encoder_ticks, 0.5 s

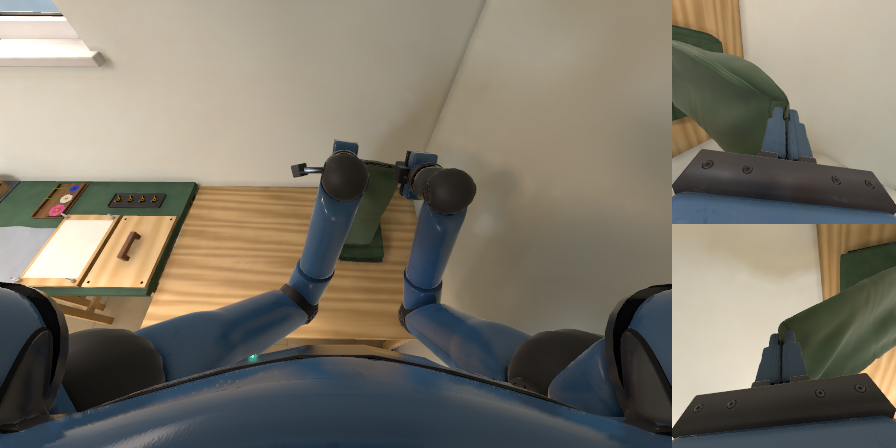R joints -7 17 145 0 -106 -82, 537 -163 1334, 82 9 -56, -57 8 -82, 6. L joints -39 28 128 -32 -105 -82, 550 -13 1350, 82 0 -57, 56 -13 82, 6. Torso joints 842. Base. Head 0 57. Camera 100 0 1755, 54 0 -84, 0 -100 0
1972,2237,3697,2044,847,1115,6,1607,2365,3504,1680,856,1113,6,842,0,0,2048,2049,2701

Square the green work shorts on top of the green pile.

1974,2218,3670,2046,887,1114,3,1623,2350,3482,1704,887,1124,4,842,0,0,2048,2050,2700
